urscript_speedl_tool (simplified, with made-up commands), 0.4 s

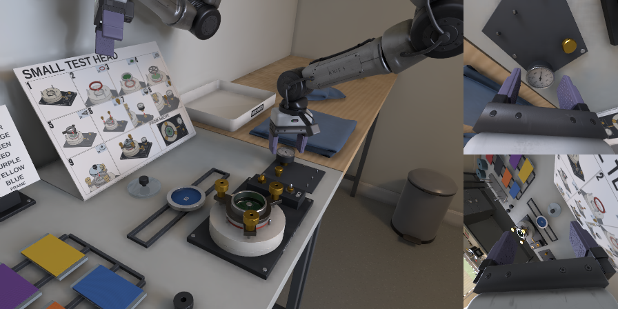R -253 149 732, 3 84 -54, -45 50 74, 94. L 171 406 790, 0 100 -1, -98 0 -17, 66. Base. Camera 464, 3 49 87, 100 -6 0

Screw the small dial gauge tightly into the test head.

right: speedl(in_tool([0.000, 0.000, 0.000, 0.00, 0.00, 0.00]), a=5)
right: rq_move(0)
left: speedl(in_tool([0.000, 0.000, 0.032, 0.00, 0.00, 0.00]), a=5)
left: rq_move(77)
set_base([0.000, 0.000, 0.000])
